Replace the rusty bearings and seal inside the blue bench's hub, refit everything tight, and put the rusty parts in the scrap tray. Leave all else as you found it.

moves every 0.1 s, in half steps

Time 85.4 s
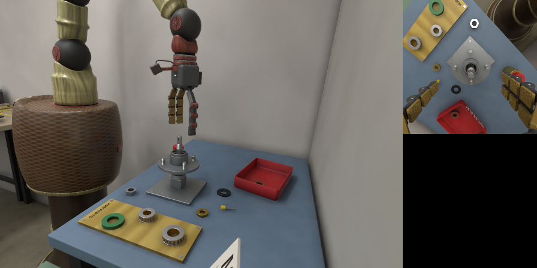C516 R492544412501600500459501591124e424404453

R480580501
R497590504
R500586502500500502500
R498564502
R495542503
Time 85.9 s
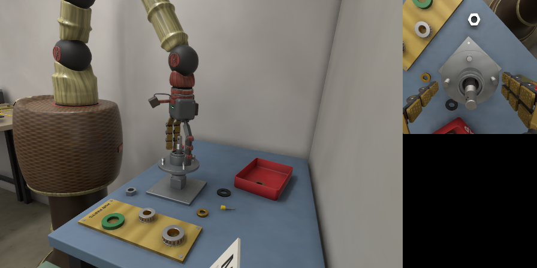C516 R491565411500600500459500591124e434415447

R495518503
R497504504
hold
R500496502500500500460
R498496502500500500460
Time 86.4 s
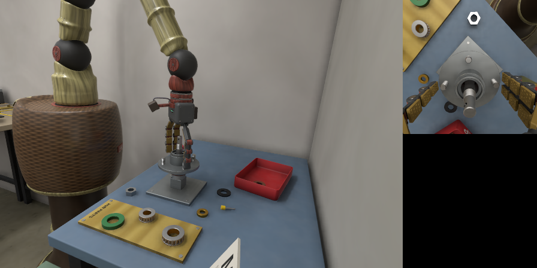C516 R491567412500600500459500591124e435416446

R498496502500500500460
hold
R498496502500500500460
R498496502500500498460
R497498504500500500460
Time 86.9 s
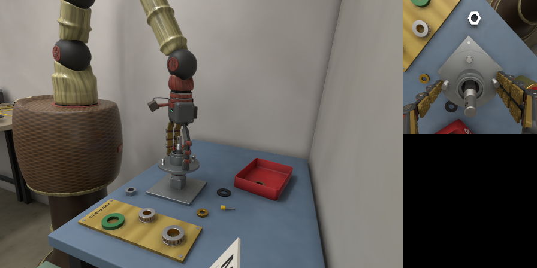C516 R491567411501600500459500591108e435416446

R497498504500500500490
R497498504500500500490
R497498504500500500490
hold
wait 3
R497492504
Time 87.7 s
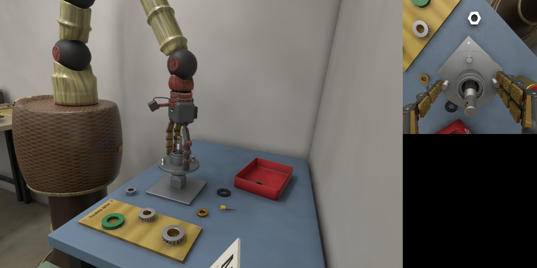C516 R491567411500600500459500591107e435416446

R497484504
R497476504
R497470504
hold
R500470502
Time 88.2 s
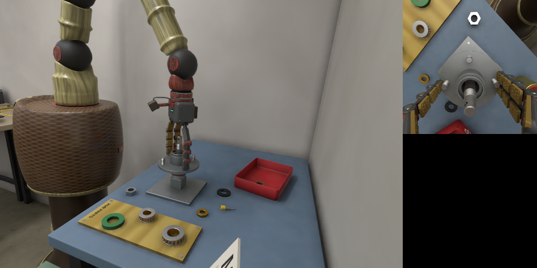C516 R491567412500600500459500591107e434415447

R500470502
hold
hold
R500466502
R500462502
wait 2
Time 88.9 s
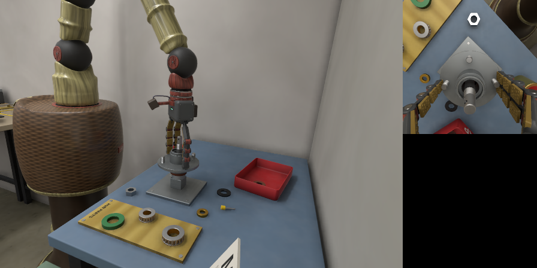C516 R491565412500600500459500591107e433414447

hold
R500466502
R500462502
hold
hold
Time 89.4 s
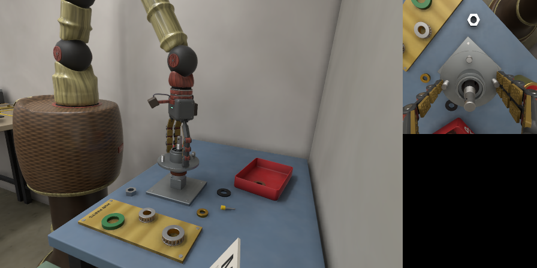C516 R491564412500600500459500591107e433414448

R500450500
Re507492497
hold
hold
R504470499
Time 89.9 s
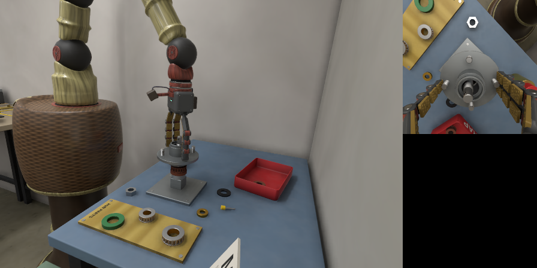C516 R490559412500600500459500591107e431412448

R504454499
R504426499
R498414502
R498398502
R501394506
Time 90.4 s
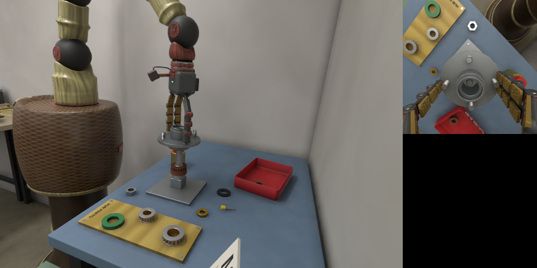C516 R491544412500600500459500591107e424404453

R526402527
R548426553
R567460572
R574488580
R570516579
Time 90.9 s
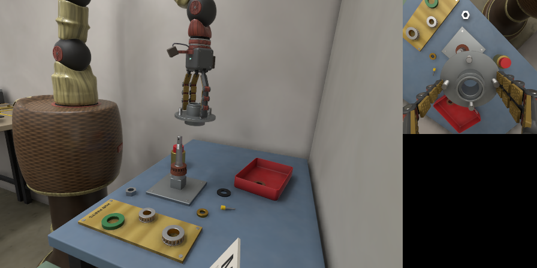C516 R504531426499600500459500591107e425401461

R562532574
R554550566
R547564559
R538578549
R532586538
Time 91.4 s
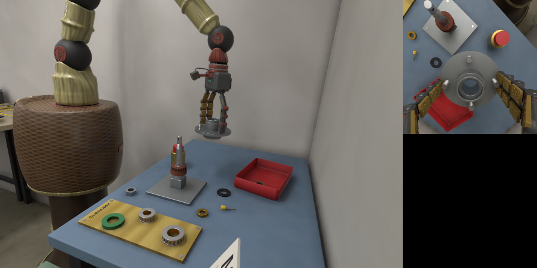C516 R519548442500600500459500591107e441411464

R522592528
R515594521
R506592511
R501586506
R498560502
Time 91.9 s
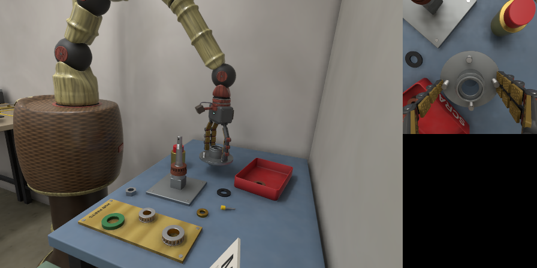C516 R523576447500600500459500591107e455427463

R498530500
R498508500
R496502501
hold
R498494502
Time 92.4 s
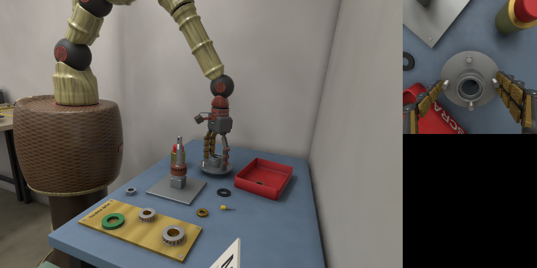C516 R523582447500600500459500591107e458431463

hold
hold
R498502502502500500515
hold
hold
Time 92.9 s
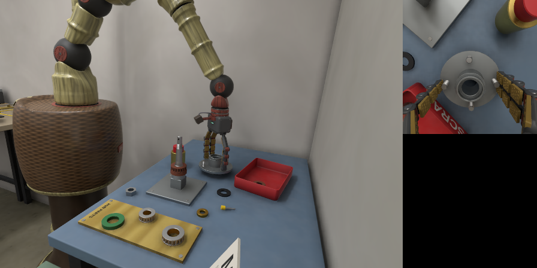C516 R523583447501600499459501591108e458432463

hold
hold
R496498499
hold
hold
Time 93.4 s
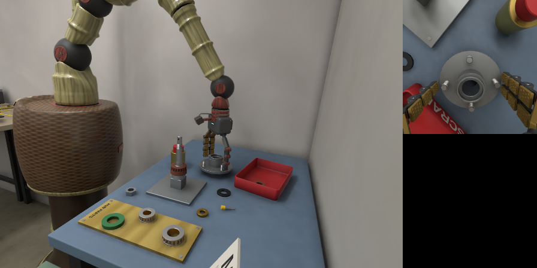C516 R523583447500600500459500591122e458432462

hold
hold
R498472502
R498446502500500500460
R498418500500500500460
R494406499500500502460
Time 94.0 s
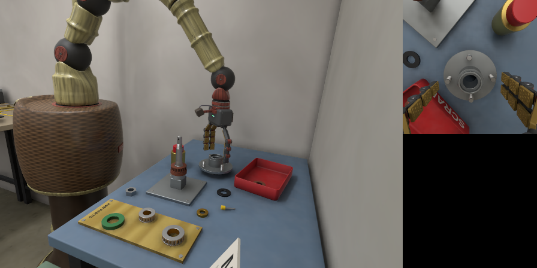C516 R523574447500600501459500591122e454426463

R493398493
R484400485
R476404474500500500460
R466410464500500500460
R456424452500500502461
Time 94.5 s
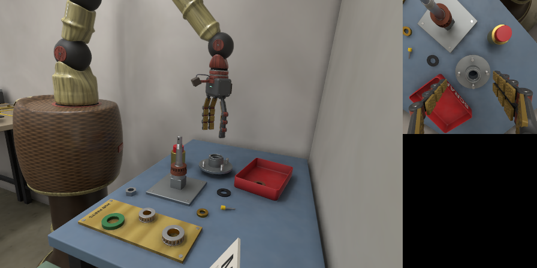C516 R518548442501600500459500591091e440411464

R447438442
R438456435
R433470430
R431486427500500500500
R431498427
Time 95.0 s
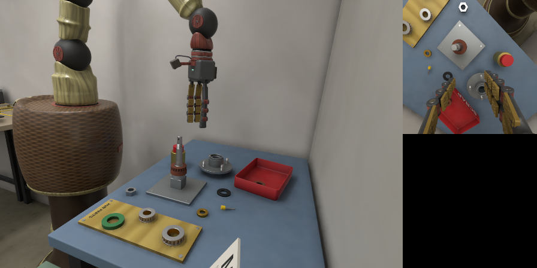C516 R502538424501600500459500591061e427404459

R435516432
R441534439
R464554463
R486570489
R497578504
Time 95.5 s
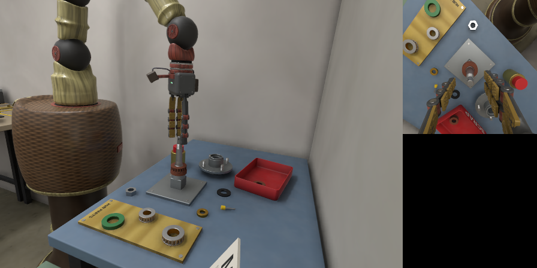C516 R491549411500600501459499591061e427407451

R499576504
R498570502
R498564502
R498550502
R497534504
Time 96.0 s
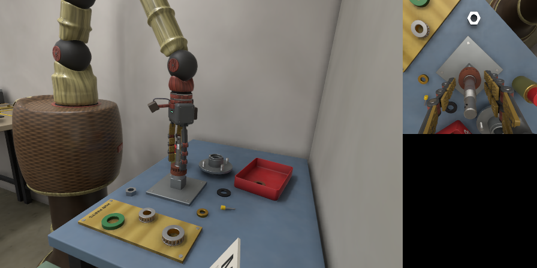C516 R491569412500600500459499591061e436417446

R498512502
R497502504
hold
R498496502500500500460
R498496502500500500460
